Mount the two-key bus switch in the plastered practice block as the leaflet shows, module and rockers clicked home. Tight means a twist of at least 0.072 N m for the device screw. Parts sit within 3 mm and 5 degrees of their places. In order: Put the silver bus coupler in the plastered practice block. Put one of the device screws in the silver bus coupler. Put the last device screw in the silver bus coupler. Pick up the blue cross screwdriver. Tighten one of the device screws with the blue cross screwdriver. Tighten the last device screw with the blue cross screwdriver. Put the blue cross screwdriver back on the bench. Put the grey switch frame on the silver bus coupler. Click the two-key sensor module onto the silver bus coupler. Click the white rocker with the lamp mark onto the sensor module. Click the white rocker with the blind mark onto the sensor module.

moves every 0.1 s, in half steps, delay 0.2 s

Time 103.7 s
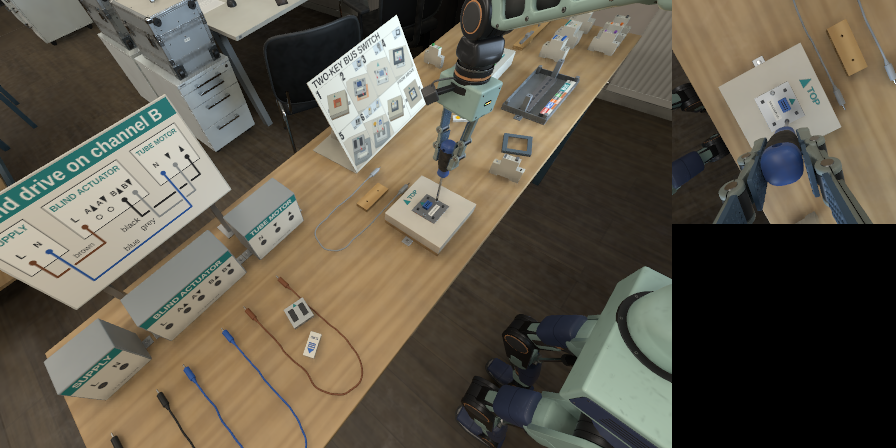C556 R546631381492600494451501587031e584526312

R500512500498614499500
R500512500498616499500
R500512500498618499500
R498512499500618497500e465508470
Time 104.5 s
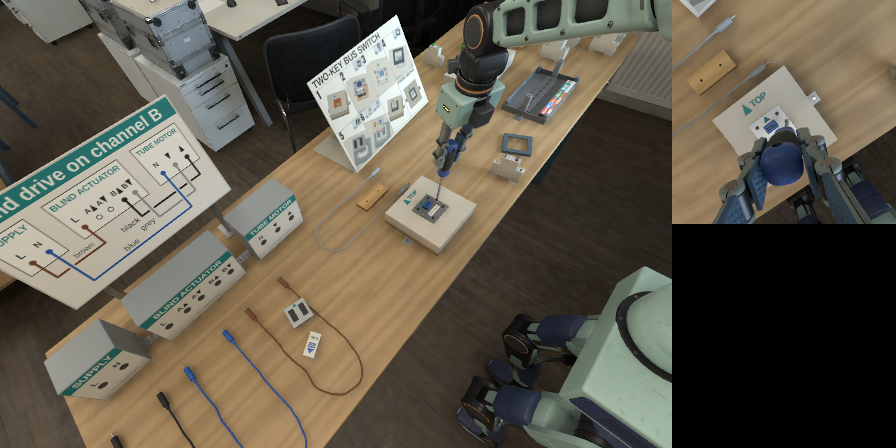C556 R547631381495600509594501534031e577526300

R498512499501618498500
R498512499501616498500
R498512499501616498500
R497512500500616500500
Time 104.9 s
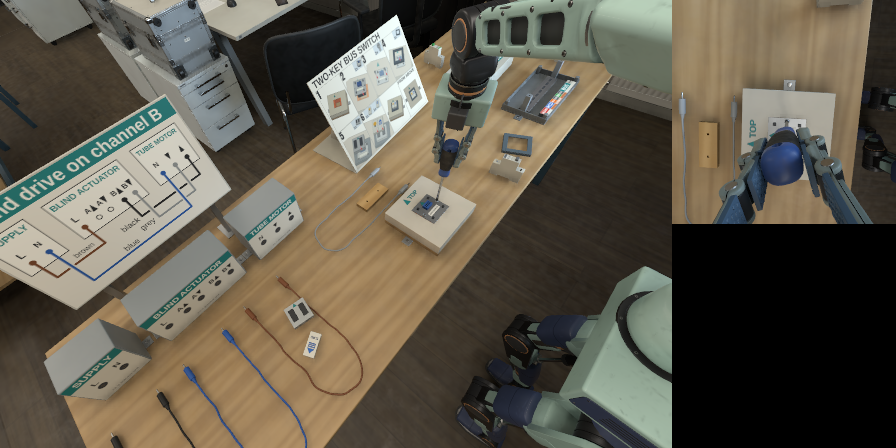C556 R547631381502600509591502459031e566531295

R497512500500618500500e440556501
R497512500501616498500e445556502
R498510499502606497500e456548504
R498498499503562500500e478524498
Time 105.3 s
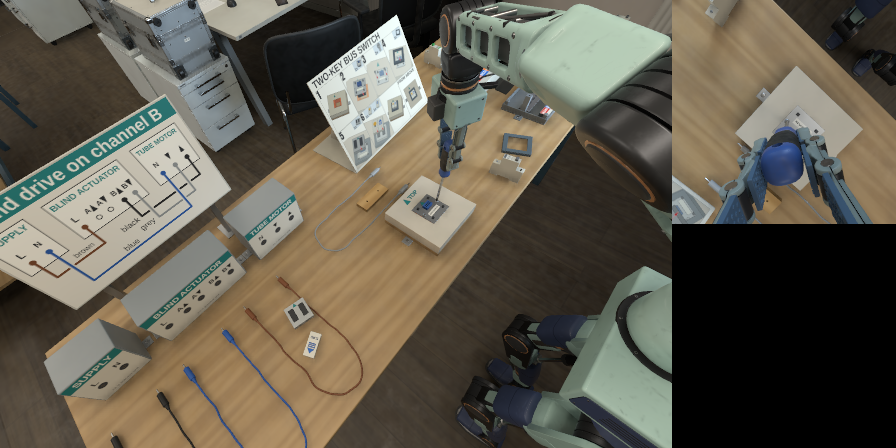C556 R547631380509600502516500401031e554541295

R500486500503506500500
R499482502503448500500
R500488500500406500500
R500492500500386500500
